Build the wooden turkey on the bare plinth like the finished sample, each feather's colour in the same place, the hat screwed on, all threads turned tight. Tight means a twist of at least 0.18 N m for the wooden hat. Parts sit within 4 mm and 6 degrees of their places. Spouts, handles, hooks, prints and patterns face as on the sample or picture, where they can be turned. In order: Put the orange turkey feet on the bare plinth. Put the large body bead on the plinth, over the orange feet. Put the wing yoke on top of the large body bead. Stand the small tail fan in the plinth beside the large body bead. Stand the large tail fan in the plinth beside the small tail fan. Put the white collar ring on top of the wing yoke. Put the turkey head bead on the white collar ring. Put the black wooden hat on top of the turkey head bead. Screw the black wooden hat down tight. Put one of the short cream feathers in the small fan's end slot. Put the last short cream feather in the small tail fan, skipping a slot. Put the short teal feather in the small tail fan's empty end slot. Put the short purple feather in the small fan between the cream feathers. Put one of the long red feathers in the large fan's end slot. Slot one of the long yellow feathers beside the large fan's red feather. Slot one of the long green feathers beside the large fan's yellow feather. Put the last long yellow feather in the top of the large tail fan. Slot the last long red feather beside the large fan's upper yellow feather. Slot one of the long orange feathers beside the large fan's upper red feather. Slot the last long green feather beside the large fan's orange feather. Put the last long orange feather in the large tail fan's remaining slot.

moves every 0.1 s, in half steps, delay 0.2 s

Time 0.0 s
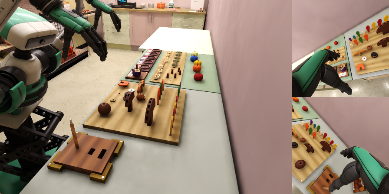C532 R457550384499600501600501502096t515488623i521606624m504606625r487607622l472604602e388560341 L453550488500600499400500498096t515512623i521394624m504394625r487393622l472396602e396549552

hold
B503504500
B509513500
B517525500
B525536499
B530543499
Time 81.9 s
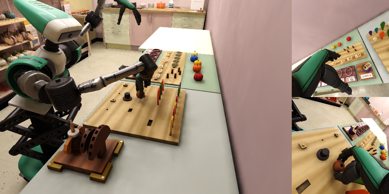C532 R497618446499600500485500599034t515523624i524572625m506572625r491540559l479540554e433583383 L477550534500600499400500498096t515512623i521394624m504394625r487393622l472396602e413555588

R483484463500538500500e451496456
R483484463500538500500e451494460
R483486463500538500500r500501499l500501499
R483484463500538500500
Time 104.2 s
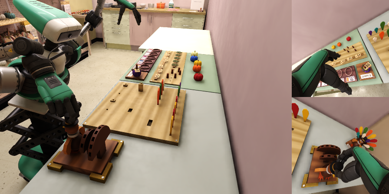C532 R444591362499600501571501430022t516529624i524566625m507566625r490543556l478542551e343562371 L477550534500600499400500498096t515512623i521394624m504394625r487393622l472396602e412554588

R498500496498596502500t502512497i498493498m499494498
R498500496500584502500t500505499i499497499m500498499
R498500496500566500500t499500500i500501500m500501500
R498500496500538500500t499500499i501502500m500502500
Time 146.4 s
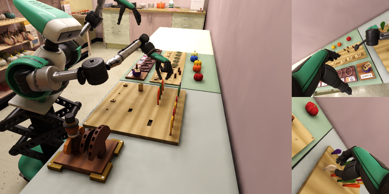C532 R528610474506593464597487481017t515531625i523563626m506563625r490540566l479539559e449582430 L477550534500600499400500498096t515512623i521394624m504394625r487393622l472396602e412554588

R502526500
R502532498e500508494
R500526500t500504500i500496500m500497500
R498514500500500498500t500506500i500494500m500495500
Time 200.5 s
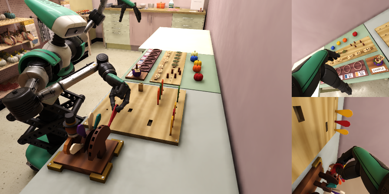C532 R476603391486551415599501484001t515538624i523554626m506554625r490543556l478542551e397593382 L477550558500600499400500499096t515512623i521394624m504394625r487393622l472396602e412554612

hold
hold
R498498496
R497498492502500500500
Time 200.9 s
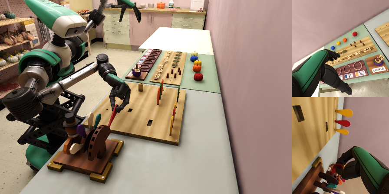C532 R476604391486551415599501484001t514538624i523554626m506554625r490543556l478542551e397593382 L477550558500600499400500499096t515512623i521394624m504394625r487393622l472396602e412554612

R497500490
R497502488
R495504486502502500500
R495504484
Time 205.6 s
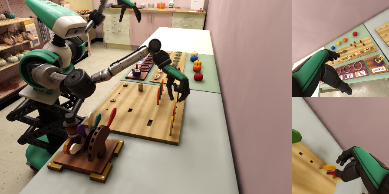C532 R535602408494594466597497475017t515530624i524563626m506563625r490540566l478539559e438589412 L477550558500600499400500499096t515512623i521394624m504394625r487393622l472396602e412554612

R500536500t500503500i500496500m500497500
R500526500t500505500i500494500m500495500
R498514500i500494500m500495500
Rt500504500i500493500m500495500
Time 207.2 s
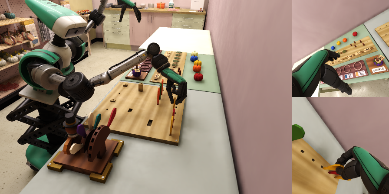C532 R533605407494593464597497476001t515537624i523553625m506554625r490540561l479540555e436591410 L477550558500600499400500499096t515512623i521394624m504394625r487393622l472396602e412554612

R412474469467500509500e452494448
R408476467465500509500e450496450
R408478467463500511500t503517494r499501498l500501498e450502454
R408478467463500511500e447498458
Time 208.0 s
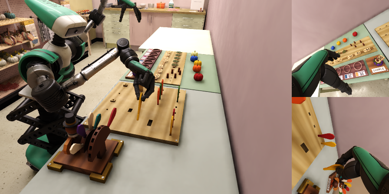C532 R497592393485564424598497478001t515537624i523553626m506554625r490542556l478542551e417590391 L477550558500600499400500499096t515512623i521394624m504394625r487393622l472396602e412554612

R415488479467502509500
R435498485475502508500
R457506489485502507500
R479510488494500504500
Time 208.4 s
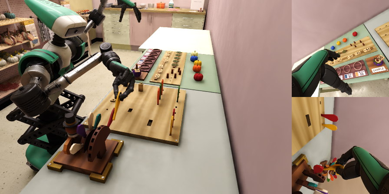C532 R479588387482543411598498479001t515537624i523553626m506554625r490543556l478542551e403590384 L477550558500600499400500499096t515512623i521394624m504394625r487393622l472396602e412554612

R491510489498500502500
R496506494
hold
hold
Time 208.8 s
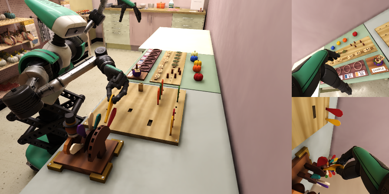C532 R475590385482538409598499480001t515537624i523553626m506554625r490543556l478542551e397591382 L477550558500600499400500499096t515512623i521394624m504394625r487393622l472396602e412554612

R500502496502502496500
R500504494504500494500
R499504492504500494500
R498504494502500496500
R498502496
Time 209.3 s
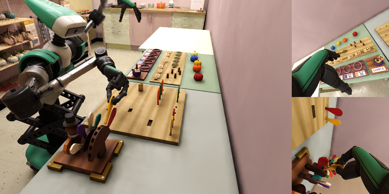C532 R475591384482540410598497479001t515537624i523553626m506554625r490543556l478542551e396591382 L477550558500600499400500499096t515512623i521394624m504394625r487393622l472396602e412554612

R498502496
hold
hold
hold
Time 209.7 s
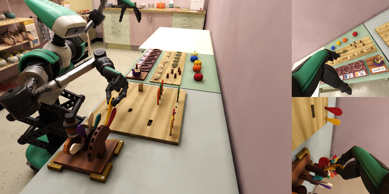C532 R474591383483541410598496479001t515537624i523553626m506554625r490543556l478542551e395591382 L477550558500600499400500499096t515512623i521394624m504394625r487393622l472396602e412554612

hold
R498500498
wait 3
R498502496
R498504494
R497506492
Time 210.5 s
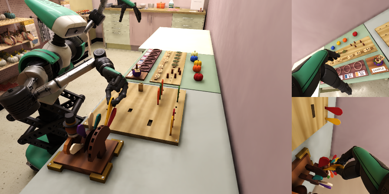C532 R474591383483541410598496479001t515537624i523553626m506554625r490543556l478542551e395591382 L477550558500600499400500499096t515512623i521394624m504394625r487393622l472396602e412554612

R497508490t504517494i498491496m500494497
R497510490
R497510490
R497510490
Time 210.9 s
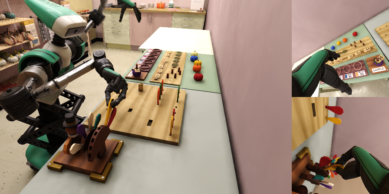C532 R474592382483541411598495479001t515537624i524552626m506554625r490543556l478542551e393591381 L477550558500600499400500499096t515512623i521394624m504394625r487393622l472396602e412554612

R497510490
R497510490
R497510490
R499508492
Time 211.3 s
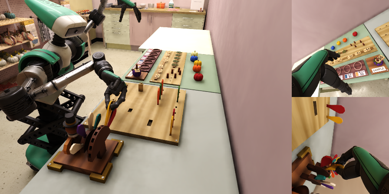C532 R473594380483541410598495479001t515538624i524553626m507554625r490543556l478542551e392592381 L477550558500600499400500499096t515512623i521394624m504394625r487393622l472396602e412554612

hold
hold
hold
R498502494502500500500
R498500496t503512496i499493497m499495498
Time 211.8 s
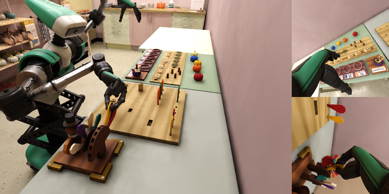C532 R473594380483541410598495479001t515538624i524553626m507554625r490543556l478542551e391592381 L477550558500600499400500499096t515512623i521394624m504394625r487393622l472396602e412554612

Rt501504499i500498499m500498499
R500500498t500499500i500501500m500501500
Rt500499500m500501500
Rt500498500i499502500m500502500
R498500500t500498500i500502500m500502500
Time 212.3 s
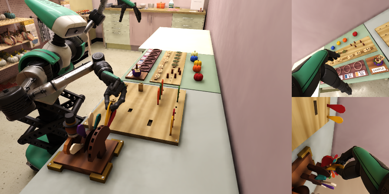C532 R473594380483542411598495479003t515536624i524554626m507555625r490543556l478542551e391592381 L477550558500600499400500499096t515512623i521394624m504394625r487393622l472396602e412554612

R500498502t500495500i500507500m500505500r500499501l500499501
R502494506t500496500i500507500m500505500r500499502l500500503
R503490510t500498500r500498506l500499504
R504480520r500499504
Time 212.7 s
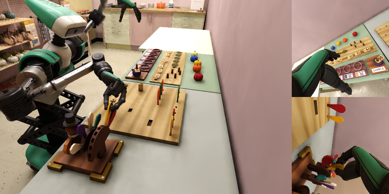C532 R473594379483542411598496479009t515533624i524557626m507558625r490543556l478542551e391592381 L477550558500600499400500499096t515512623i521394624m504394625r487393622l472396602e412554612

R510472531502500498500i500501500m500502500r500499506l501498505
R525474542508500497500r500499505l501498503
R542484552516502495500l501499503
R559494559527500494500e576488530
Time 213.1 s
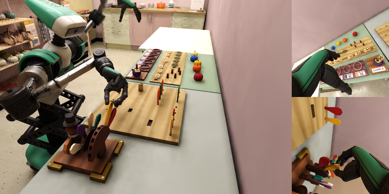C532 R475591384483542411598495479016t515531624i524562626m507562625r490541562l478540556e396591382 L477550558500600499400500499096t515512623i521394624m504394625r487393622l472396602e412554612

R571504562533500493500r500500501l500500501
R577506560535500491500l500500501
R577508560537500491500
R577508562537498491500
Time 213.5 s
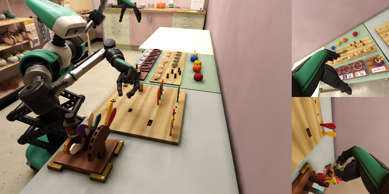C532 R486590396484558420597495477016t515531624i524562626m507563625r490540566l479539559e411590388 L477550558500600499400500499096t515512623i521394624m504394625r487393622l472396602e412555612

R575508562535498489500
R575508560535500489500
R577508560537500491500e544494546
R577510560537500491500
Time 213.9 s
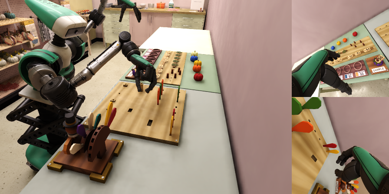C532 R503593410489578439597495476016t515531624i524562626m507563625r490540566l479539560e425590398 L477550558500600499400500499096t515512623i521394624m504394625r487393622l472396602e412554612

R575508560535500489500
R575510560535498489500
R578510558535498489500
R578510558537500489500
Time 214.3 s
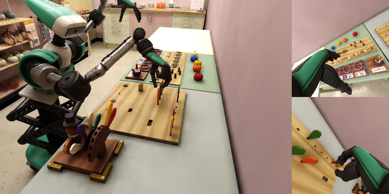C532 R520595424493592462596496474016t515531624i524562626m507563625r490540566l479539560e435588409 L477550558500600499400500499096t515512623i521394624m504394625r487393622l472396602e412554612

R574512558535500489500
R564514549529500490500
R549516536523500492500
R529516518515500493500
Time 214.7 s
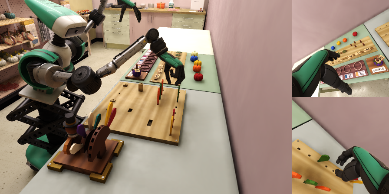C532 R536598438500599488596497473016t515531624i524562626m507563625r490540566l479539560e443588422 L477550558500600499400500499096t515512623i521394624m504394625r487393622l472396602e412554612

R512514505
R502508498
hold
hold
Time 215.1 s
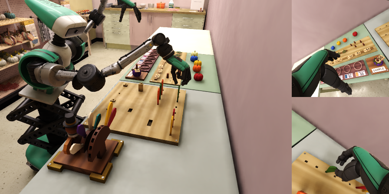C532 R544602444503600499596497472016t515531624i524562626m507563625r490540566l479539560e445589427 L477550558500600499400500499096t515512623i521394624m504394625r487393622l472396602e412554612

hold
hold
R498512500
R498526502
R500536500
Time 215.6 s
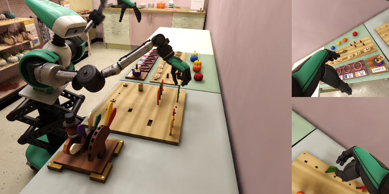C532 R544602443504600499596496472016t515531624i524562626m507563625r490540566l479539560e445589426 L477550558500600499400500499096t515512623i521394624m504394625r487393622l472396602e412554612

R500536500t500503500i500496500m499498500
R500526500t500505500i500494500m499495500
R500512500i500494499
R498504500t500505500i500493499m500495500
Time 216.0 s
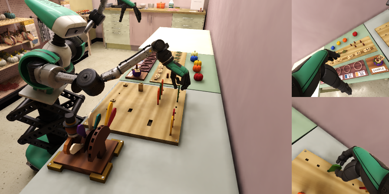C532 R544609444503600499596496472015t515532624i524562626m507563625r490540566l479539560e444594424 L477550558500600499400500499096t515512623i521394624m504394625r487393622l472396602e412554612

Rt500504500i500494500m500496500
Rt500504500m500496500
R500500500t500501500i499499500m501500500
Rt501508497i498497498m500498498r500500499l500500499
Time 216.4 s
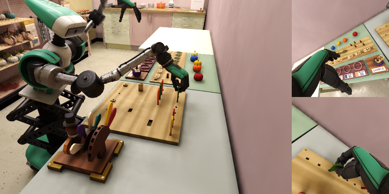C532 R543611444504600499596496472004t515537625i524554626m506557625r490540566l479539560e444595424 L477550558500600499400500499096t515512623i521394624m504394625r487393622l472396602e412554612

R500500500t502514495i498494497m500495497r500500497l501500497
R500492500t502517493i498492496m499493496
R498482500r500500497l501501497e500484500
R496470498i498491496m499493497r500500497l501501497
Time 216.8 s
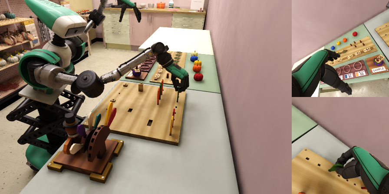C532 R544611444504600499596496472002t515538624i523554626m506556625r490540565l479539559e444595424 L477550558500600499400500499096t515512623i521394624m504394625r487393622l472396602e412554612

R491460491498500500500t502515495
R472458474492498503500i498491497r500500497l500500498
R454462454486498505500
R439466437482500505500r500501497l500500498
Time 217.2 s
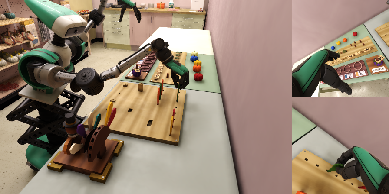C532 R543606443504600499596496472001t515539624i523554625m506556625r490540561l479540555e444591424 L477550558500600499400500499096t515512623i521394624m504394625r487393622l472396602e412554612

R431470430482500505500
R428472426481498507500
R428474426481498507500r499501498l500501499
R428474426481500507500
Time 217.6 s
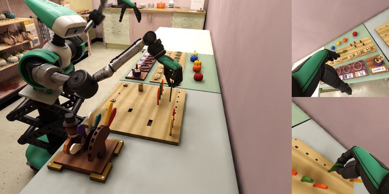C532 R531598430501599486596496474001t515539624i523554626m506556625r490541558l479540553e438591414 L477550558500600499400500499096t515512623i521394624m504394625r487393622l472396602e412554612

R426472426483500507500e448490444
R426472426486498505500r500502499l500501499
R426472426486498505500
R428472426486500505500
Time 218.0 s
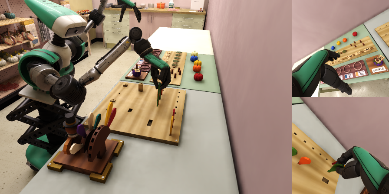C532 R516592414497596473597496475001t515539624i523554626m506556625r490542557l478541552e429590401 L477550558500600499400500499096t515512623i521394624m504394625r487393622l472396602e412554612

R428472426488500505500
R428472426490500503500
R428474426490500503500
R428474426492500503500
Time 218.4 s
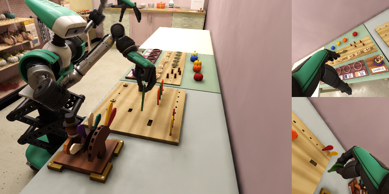C532 R500586398495593464597496476001t515539624i523554626m506556625r490543556l478542551e416589391 L477550558500600499400500499096t515512623i521394624m504394625r487393622l472396602e412554612

R428474428492500503500
R427476436494500504500
R428480450494500504500
R442494469
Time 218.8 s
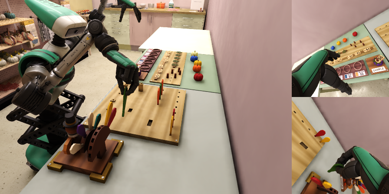C532 R485580382494590457597496477001t515539624i523554626m506556625r490543556l478542551e403589384 L477550558500600499400500499096t515512623i521394624m504394625r487393622l472396602e412554612

R463506485
R483512493
R493512493
R498508496
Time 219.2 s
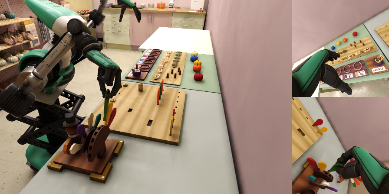C532 R472579374493589454597496477001t515539624i523554626m506556625r490543556l478542551e391589381 L477550558500600499400500499096t515512623i521394624m504394625r487393622l472396602e412554612

hold
R500500500
hold
hold
R500502500498506498500
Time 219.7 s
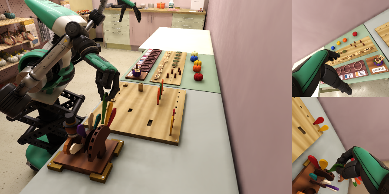C532 R471581373492589455597497477001t515539624i523554626m506556625r490543556l478542551e388589380 L477550558500600499400500499096t515512623i521394624m504394625r487393622l472396602e412554612

R498506498498510494500
R498508498500510494500
R498506496500506496500
R500504496
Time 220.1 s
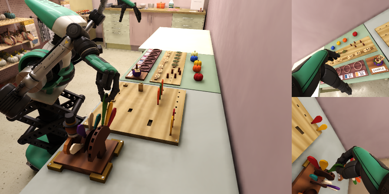C532 R471582373493589454596494473001t515539624i523554626m506556625r490543556l478542551e388589380 L477550558500600499400500499096t515512623i521394624m504394625r487393622l472396602e412554612

R498504498
hold
R500502500
hold
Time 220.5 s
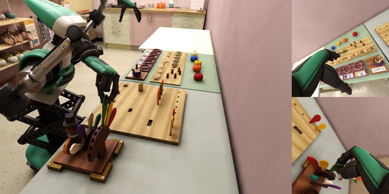C532 R471582372493589454595493471001t515539624i523554626m506556625r490543556l478542551e386589380 L477550558500600499400500499096t515512623i521394624m504394625r487393622l472396602e412554612

hold
R498502498
R498504496
R498508496
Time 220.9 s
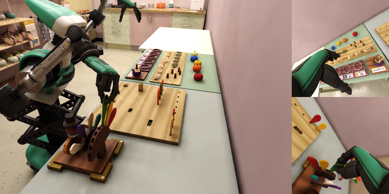C532 R471583373493589454595493471001t514539624i523554626m506556625r490543556l478542551e386589380 L477550558500600499400500499096t515512623i521394624m504394625r487393622l472396602e412554612

R498512494
R499514492
R499514492500502500500
R499512492
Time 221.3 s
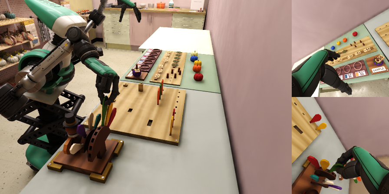C532 R471584372493589454595493471001t514539624i523554626m506556625r490543556l478542551e385589380 L477550558500600499400500499096t515512623i521394624m504394625r487393622l472396602e412554612

R497512492
R496514494
R498514494
R498512494t501515494m500494498
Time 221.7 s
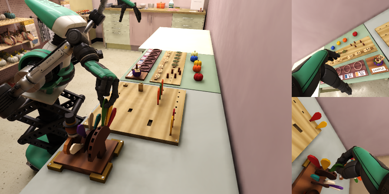C532 R471586371493589454595492470001t514539624i523554626m506556625r490543556l478542551e383589380 L477550558500600499400500499096t515512623i521394624m504394625r487393622l472396602e412554612

R498508494
hold
hold
R498504496
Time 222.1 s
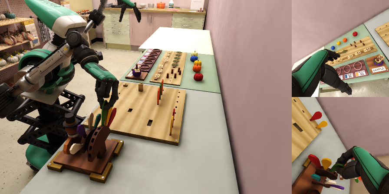C532 R471587371493589454595492470001t514539624i523554626m506556625r490543556l478542551e382589379 L477550558500600499400500499096t515512623i521394624m504394625r487393622l472396602e412554612

R498502498502500500500t501511496i499493497m500495498
R498500498t500504499i500497499m500498499
R498498498t500499500i500501500m500501500
Rt500499500i499502500
Rt500499500i499502500m500502500
Rt500498500i500503500m500503500
